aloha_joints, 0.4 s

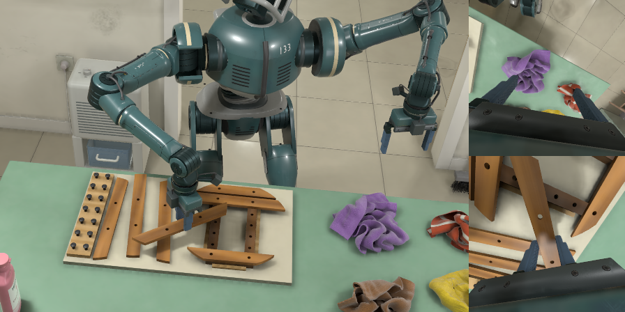R joints 101 50 -110 94 -84 78 -69, 495 -275 863, 1 0 -100, 94 35 0, 34. L joints -30 129 32 100 122 -80 28, 438 338 1018, 0 0 -100, 0 100 0, 110. Torso joints 324. Base. Camera 1766 -457 2218, -73 18 -66, 18 98 6
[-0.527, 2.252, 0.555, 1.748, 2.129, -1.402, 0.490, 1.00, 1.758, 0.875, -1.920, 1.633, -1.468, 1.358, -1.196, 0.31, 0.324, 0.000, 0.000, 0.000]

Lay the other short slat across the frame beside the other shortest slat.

[-0.525, 2.252, 0.556, 1.747, 2.131, -1.405, 0.490, 1.00, 1.749, 0.664, -1.926, 1.484, -1.409, 1.341, -0.846, 0.19, 0.323, 0.000, 0.000, 0.000]
